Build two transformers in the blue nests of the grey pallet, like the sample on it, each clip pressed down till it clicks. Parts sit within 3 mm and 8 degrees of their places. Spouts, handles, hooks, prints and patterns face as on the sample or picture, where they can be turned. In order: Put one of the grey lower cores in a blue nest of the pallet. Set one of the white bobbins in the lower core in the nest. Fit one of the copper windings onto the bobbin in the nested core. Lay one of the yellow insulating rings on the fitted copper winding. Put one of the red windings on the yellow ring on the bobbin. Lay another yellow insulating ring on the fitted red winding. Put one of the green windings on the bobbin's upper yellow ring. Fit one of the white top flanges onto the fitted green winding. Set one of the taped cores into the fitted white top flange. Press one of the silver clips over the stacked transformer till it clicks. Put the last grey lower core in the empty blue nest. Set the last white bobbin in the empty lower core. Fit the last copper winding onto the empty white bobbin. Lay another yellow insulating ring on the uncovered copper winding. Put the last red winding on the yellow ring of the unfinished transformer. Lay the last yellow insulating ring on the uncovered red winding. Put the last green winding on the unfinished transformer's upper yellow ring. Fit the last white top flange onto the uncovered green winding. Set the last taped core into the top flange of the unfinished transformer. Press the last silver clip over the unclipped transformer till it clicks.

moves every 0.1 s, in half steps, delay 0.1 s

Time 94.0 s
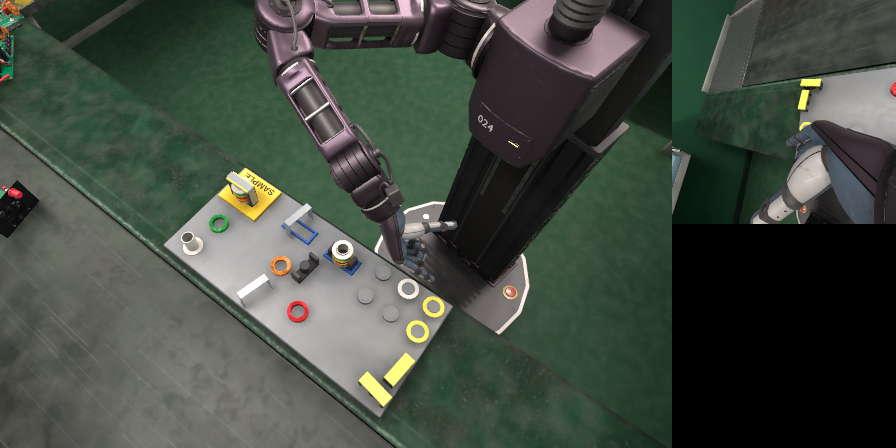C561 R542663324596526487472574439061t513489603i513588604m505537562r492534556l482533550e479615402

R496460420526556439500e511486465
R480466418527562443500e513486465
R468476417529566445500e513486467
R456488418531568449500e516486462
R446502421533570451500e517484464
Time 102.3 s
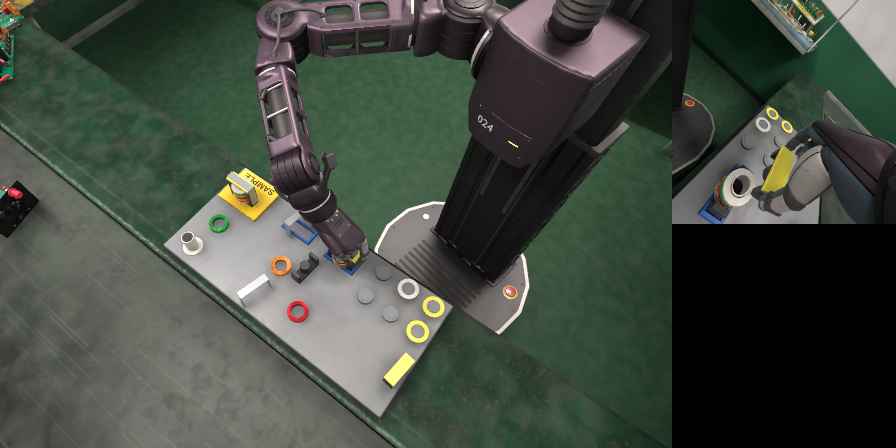C561 R503687340499600500578501438037t512505605i513571605m505538552r491535548l482535543e477630416

R499518514
R500512502
hold
R502500500
hold
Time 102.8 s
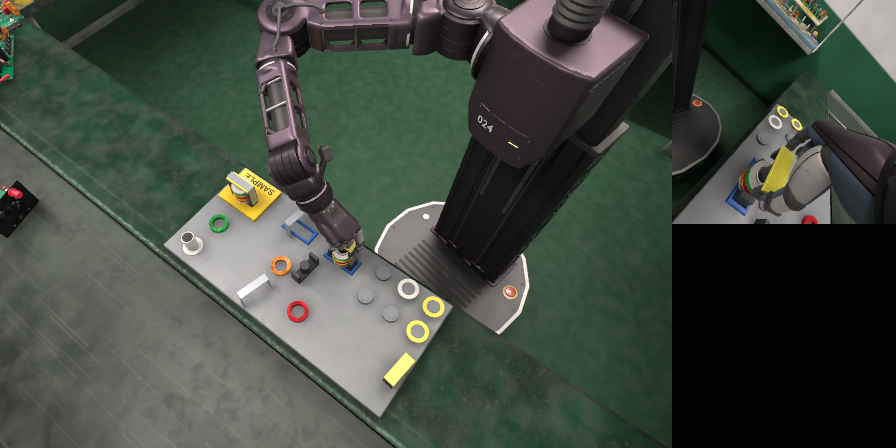C561 R502690345499600500579501438037t512505605i513571605m505538552r492535547l482535543e478631421

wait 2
R506506497500500498500
R506512497498500498500
R506514497498500498500
R502512500
R502514500
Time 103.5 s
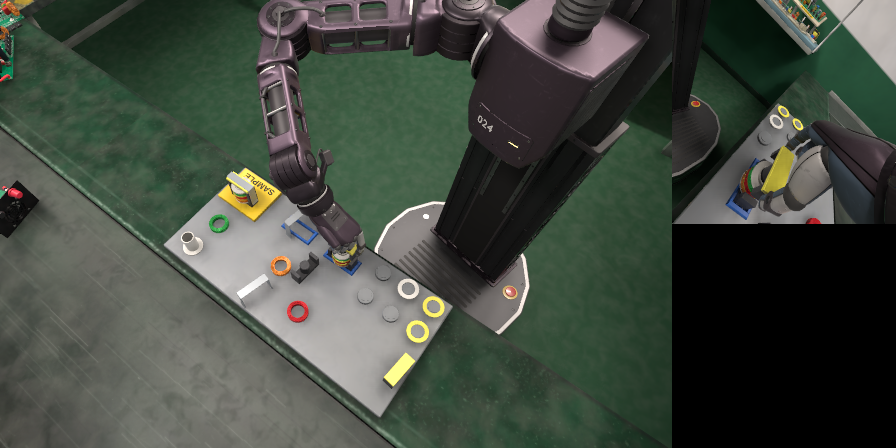C561 R503693344500600499579499438037t512505605i513571605m505538552r492535547l482535543e478633421

R502516500
R502516500
R502514500
R502512500
R502508500
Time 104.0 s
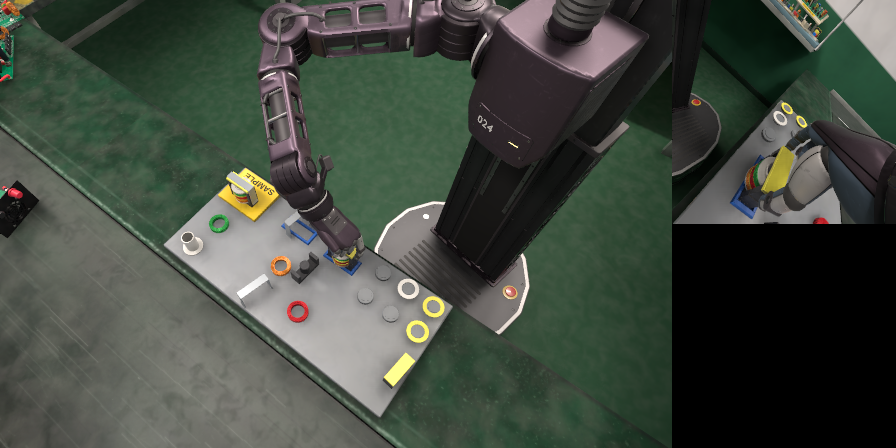C561 R503697345500600499579499438037t512505605i513571605m505538552r492535547l482535543e478635420

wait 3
R502500498t501513499i501487499
R502502498t500501500i500499500
Rt500498500i500502500
R502498500t500496500i500504500
R502486500500504500500t500491500i500511500m500499502r500500501l500499501
R500470502500510500500t500491500m500500505r500499505l501497502
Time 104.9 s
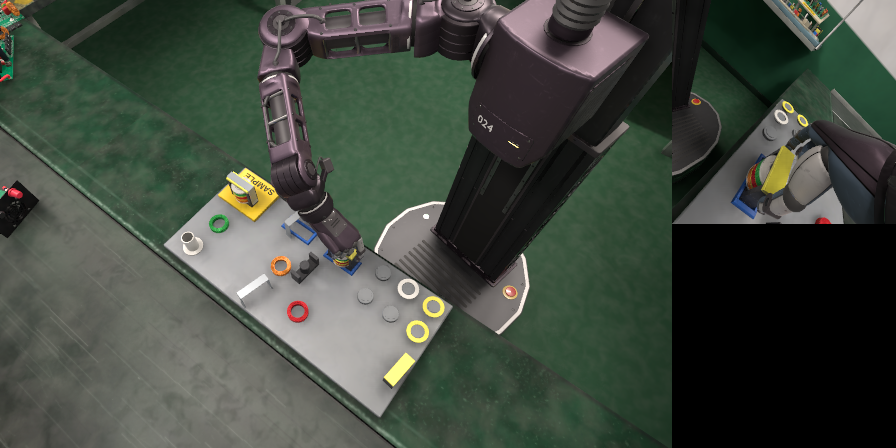C561 R503698344500600499579499438042t512502605i513574605m505538552r492535547l482535543e478636420

R496462504500530500500t500497500i500506500m500500506r500499504l500499504e499468530
R493464509500548500500m500500505l500499503
R485470515500558500500m500500504r500500502l500500505
R480476520500560500500m500499504
R474484525500560500500r500500502
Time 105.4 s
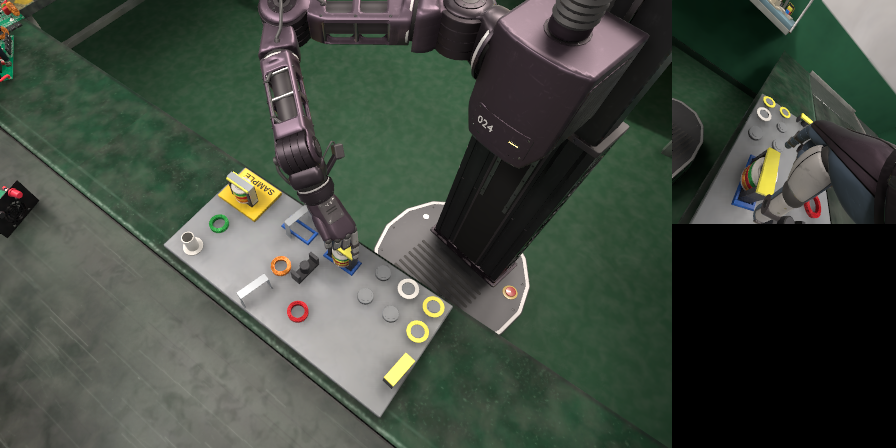C561 R501690346500600499557499418053t512495605i512584605m505537560r492534551l482533547e478629428

R472490525500560500500r500500502
R472496525500560500500
R472498525500560500500r500500502
R472500525502560500500
R472502525500562500500
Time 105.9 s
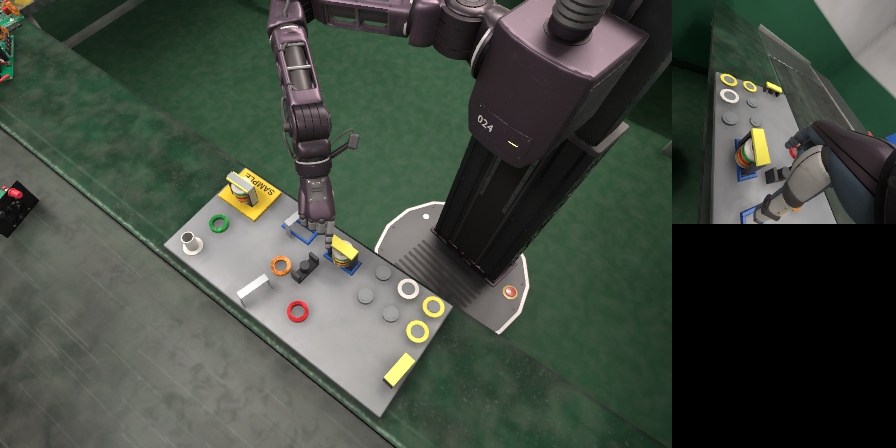C561 R493688353500600499507499400052t512495605i512583606m505536562r492534554l482533550e481628440

R472504525500560500500
R470504525500560500500
R470506525500560500500
R472508525500560500500e503504506
R472510523500554500500
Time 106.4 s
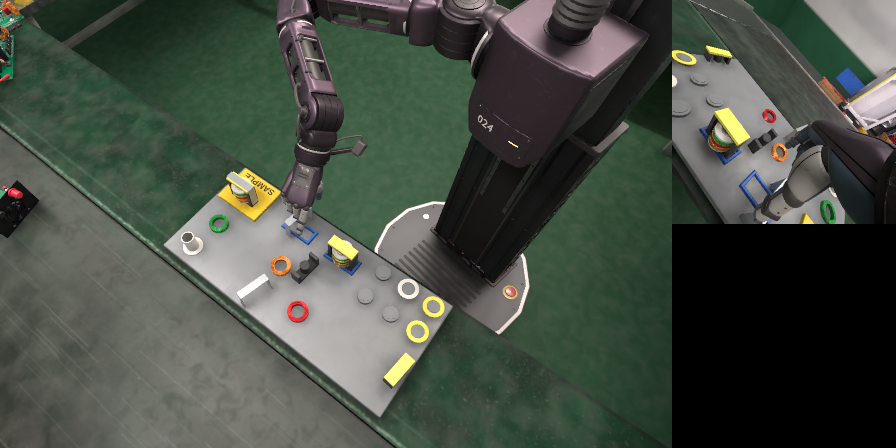C561 R485689360500600500454499411052t512495605i512583606m505536562r492534555l482533550e483631446

R474514521502546500500
R483522516502528500500
R493522507
R500516502500502502500
hold
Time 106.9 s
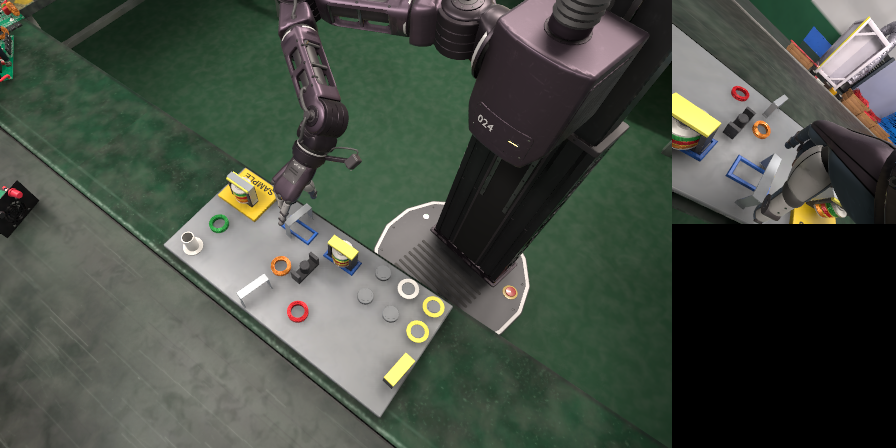C561 R480693365500600500428500430052t512495605i512583606m505536562r492534555l482533550e483633446

hold
hold
R500510498
R500522498502500498500
R500526498
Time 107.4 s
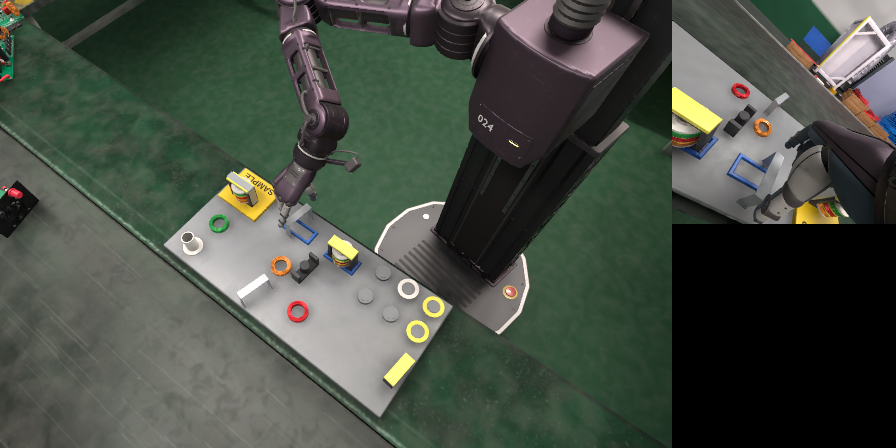C561 R479696365499600500428500430052t512495605i512583606m505536562r492534555l482533550e483634446

R502522498
R502514500
R502508500
hold
hold
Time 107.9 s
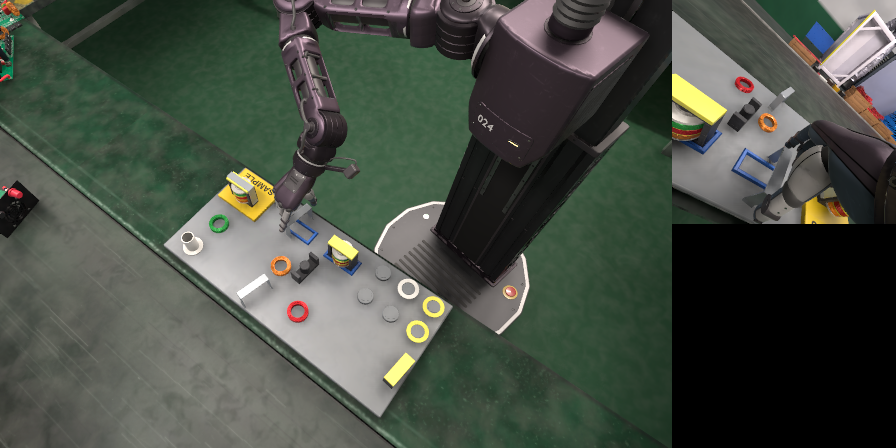C561 R479700364500600501428501430052t512495605i512583606m505536562r492534555l482533550e483636444

hold
R502500500t500511500i500489500
R502502500
Rt500509499i500491499
Rt500502500i500497500
Rt501519500i501481500m500500498r500500498l500500499
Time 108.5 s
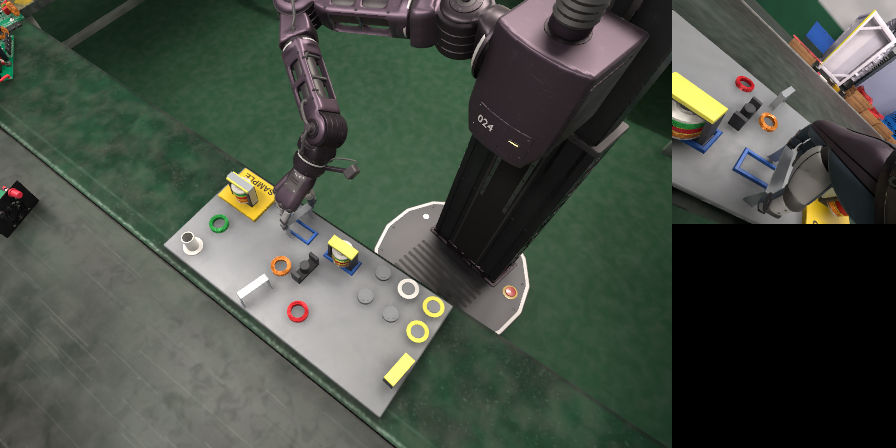C561 R479700365500600501428501430041t512503604i512576605m505536562r492534555l482533550e483636444

R502496498t502535496i503466496m500500497l501500498
R502484498500498500500t503540493i504462493r500500497
R502468498500492500500t503540491i504460490m500500497l501500498
R504458498500472500500m500500497r500500498l500500498
R508456495500452500500r500500498l500500498
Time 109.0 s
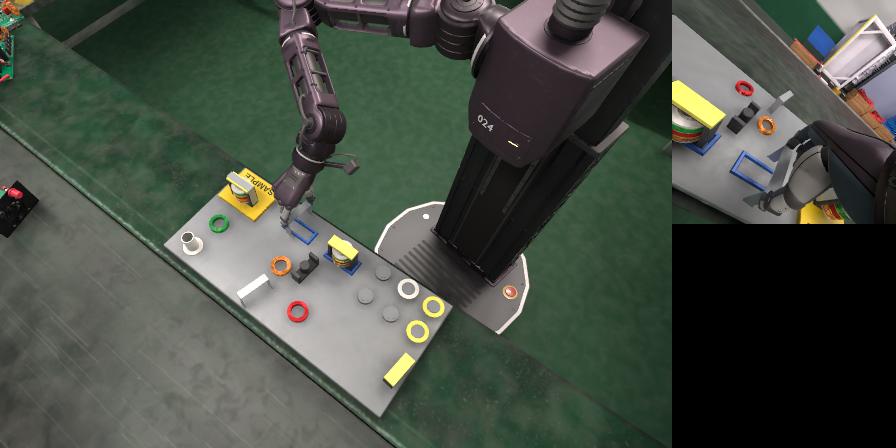C561 R480696364500600501431501427038t512505605i512574606m505536558r492534552l483533547e483635445

R511456491500440502500m500500497r500500498l500500498
R517460486500438500500
R522464480500438500500t501540491m500500498r500500498l500501498e498474500
R526470477500440500500e493476491
R530474473498438500500m500501498r500501498e490480483
